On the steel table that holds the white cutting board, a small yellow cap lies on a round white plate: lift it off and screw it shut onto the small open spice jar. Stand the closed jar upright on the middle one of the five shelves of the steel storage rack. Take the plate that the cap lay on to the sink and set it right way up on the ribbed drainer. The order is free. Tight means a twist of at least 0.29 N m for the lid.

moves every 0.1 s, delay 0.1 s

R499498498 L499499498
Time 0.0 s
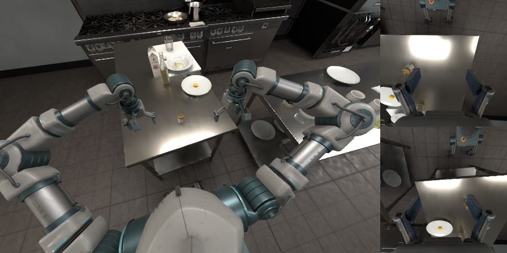C559 R541621338500600500406500467096e612580306 L445627330500600500405500468096e387584275 E482558

B505499501
B518498503
L499499501 B533496505
B542495506
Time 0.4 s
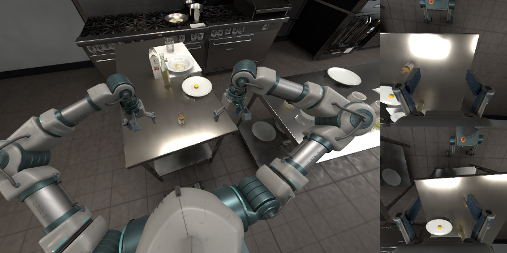C558 R540620339499600501406500467096e612580307 L445627331499600501405500468096e387585276 E482558

B542494506
B534496505
R502497494 B518498503
hold
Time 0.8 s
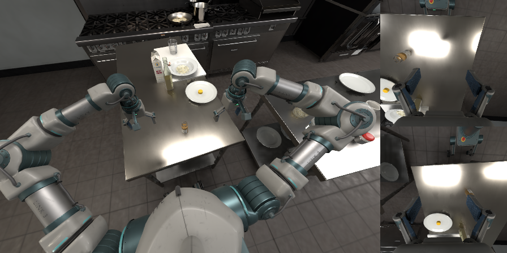C559 R541621337500600499406500467096e613580302 L445628329500600499405500468096e388584271 E482558

hold
hold
hold
hold
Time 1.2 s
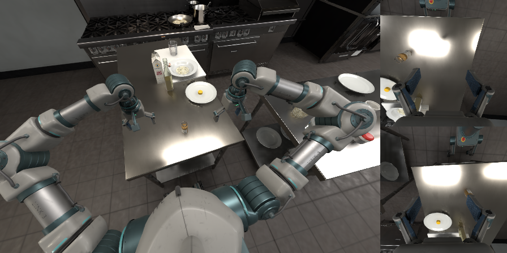C559 R540620338500600501406500467096e611580307 L444627330500600501405500468096e386584275 E482558

hold
hold
hold
hold
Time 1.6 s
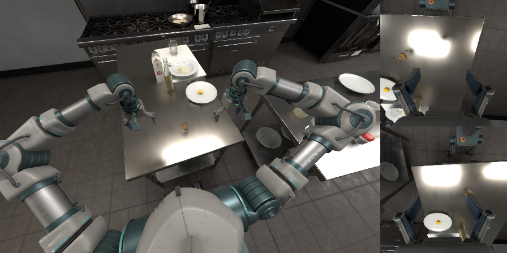C559 R541621338500600500406500467096e612580306 L445627330500600500405500468096e387584275 E482558

R494500510502510502500e496504508 L511508499500500494500
R490500522503520503495e492504512 L524517499500499487496
R487501532504528505500e489499511 L535524499499498480500
R485502538506533506492e487495510 L544528498498497475494
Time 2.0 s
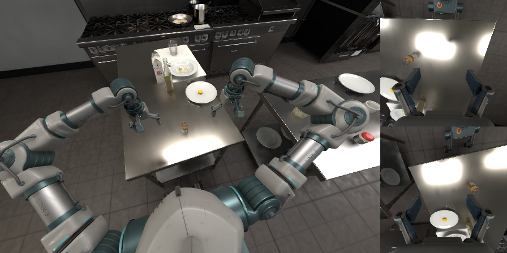C559 R538621345497600503401497487091e610581308 L452632330512599500406511467093e386587276 E482558

R484503540506535507500e486494511 L550527495498495471500
R485504540506535508497e485494511 L553524493497493469497
R486505541506536509500e485495511 L553518492495490467500
R486506541505536510496e485497511 L551513492494487467497
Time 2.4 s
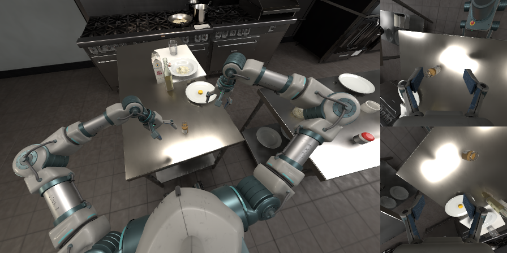C559 R532624363491599514408486538084e604579312 L474644328552585499422547459087e383603279 E482558

R487507542505535511500 L545507494492485467500
R488507542505535511497e486507516 L538503496491483468500
R489509541505535512500e486509517 L531500499490481470497
R490510541504535513496 L524499502489480471495
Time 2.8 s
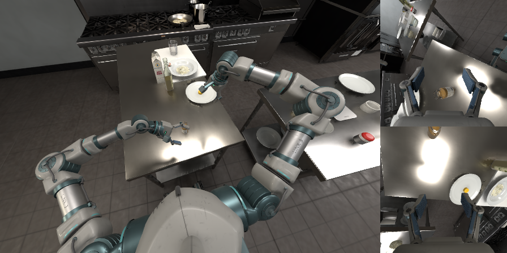C559 R527627382486595526444471577076e598579318 L493647327585553507462569438082e381621279 E482558

R491511541504535513500 L516500504488478473500
R492513540504534513497 L509501507487476475500
R493513535504531513500 L503502507488478478500
R495512531504527513500e488513513 L498503506489480481500e505454509
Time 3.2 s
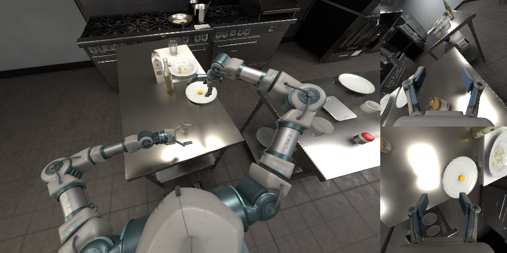C559 R523634400485591538495461592069e591581324 L500648330593521530512560421078e379629276 E482558

R496513531503527514497e488516514 L493506506487479483500e509462511
R496517534503530515500 L486513509485475484497e508485508
R496519536504532517500 L479520508484472485500e505506505
R496522535504533518500 L473526505483471487500
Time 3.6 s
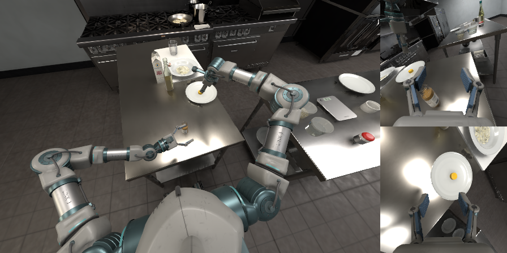C559 R521641414484586548542462582066e585586329 L496653333582507557551536422075e381615279 E482558

R497524533503532519500 L470531500482472489500
R498526531503531520500 L469533495483473491500
R500527529503531520500e485529514 L472530493485477493500
R502528527503530520500 L479522493489483496500
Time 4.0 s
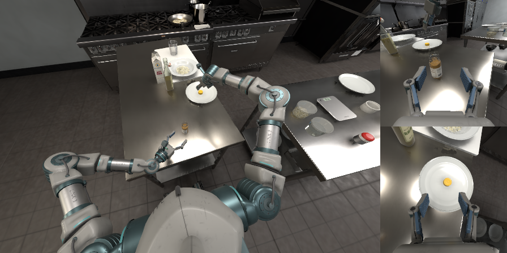C559 R521652429486580558583478551066e578593335 L483667333554515583583507444075e381624279 E482558

R503526522503525517500 L487513495493489498500
R502519515503519513500 L494505497
R501511508502512509500 L499500498500498499500
R500503502
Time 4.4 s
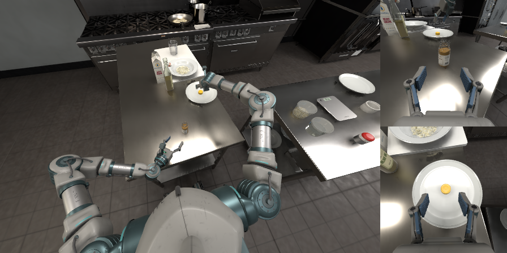C559 R522663438489575565598498519066e573603339 L478672332543521588590500456075e381629278 E482558

R499499499501501501500
hold
hold
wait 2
R499497497 L499497498
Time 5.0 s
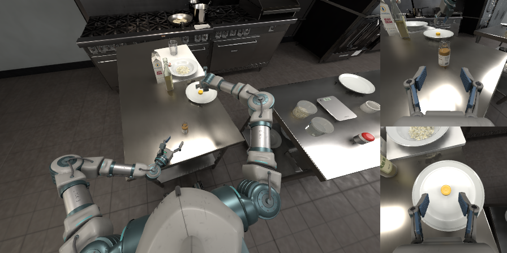C559 R522663439488574566599500517066e572604339 L478672332543521588590500456075e382630278 E482558

R499496496
L499497498
hold
hold
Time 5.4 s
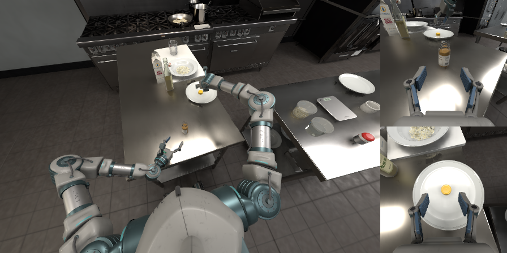C559 R521663438488574566599500517066e573603339 L478672332543521588590500456075e381629278 E482558

hold
R500509505500500500497 L505502509
R500520512500500500495 L511507519
R501528517 L515510527e519503517
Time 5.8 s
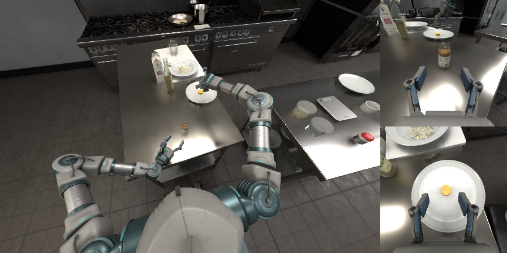C559 R522666441488575566598500517062e572605340 L480673335543520588590500456075e382630280 E482558

R501528517 L516511530
R501524513 L515508527500501500500
R500519508 L512505523500501500497
R499515504 L510502520
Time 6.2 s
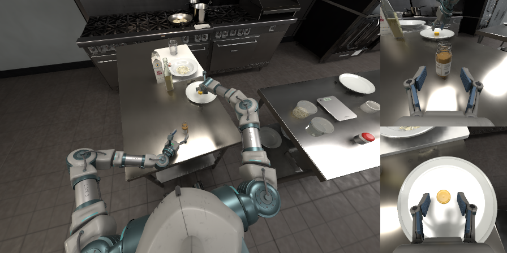C559 R522678447488575565598500517061e563615342 L487677347543521588590500456075e391632286 E482558

R499513503 L510501519
R499508500 L509500517
L507500514
R499497497 L503499507
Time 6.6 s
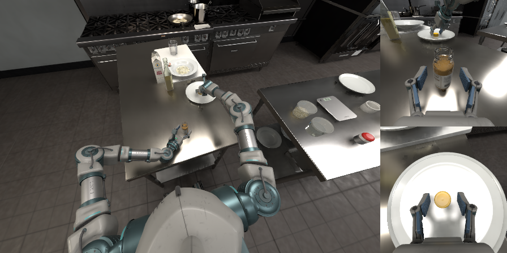C559 R522684449488574566598500517061e559621342 L491679356543521588590500456072e396633290 E482558

hold
hold
R499497497500500500466 L499498499500500500460
L499499499500500500460
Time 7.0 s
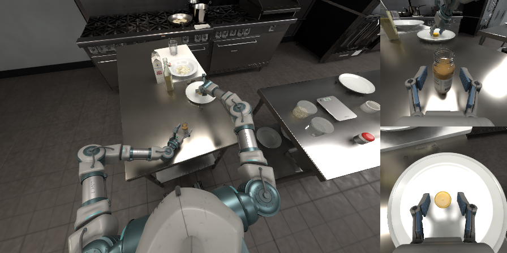C559 R522683450488574566598500517061e559621342 L491679357544521588590500456072e398633291 E482558

R500498497 L500499498500500500460
L500498498500500500471
hold
L499498499
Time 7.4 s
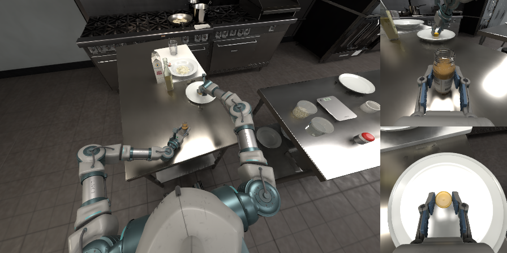C559 R522683450488574566598500517038e558621342 L492679357543521588590500456042e398633291 E482558

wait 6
R500497496
hold
hold
hold
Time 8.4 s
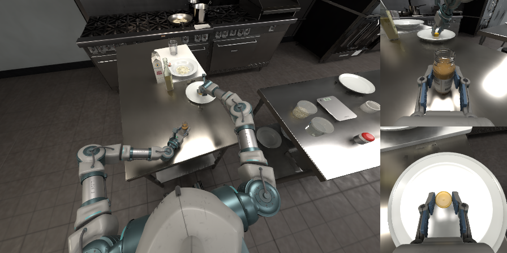C559 R522683449488574566598500517038e559621342 L491679357544521588590500456041e398633291 E482558

R498485495 L498488498
R495472492500499500500 L495477498
R488467480500495499500 L488473498501499500500e491479497
R480470467500491499500 L481477498501498500500
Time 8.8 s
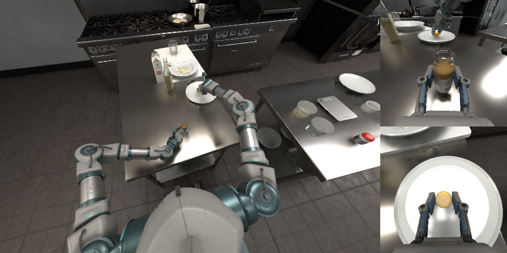C559 R521678448488574566598500518038e561617342 L490674357543521588590500456041e396629290 E482558

R476472461500489500500 L473486498500497500500
R474473460500488500500 L469494498500496500500
R474473460500488500500e515479493 L473497499
R474473460499489500500e510479493 L481498499501498499500
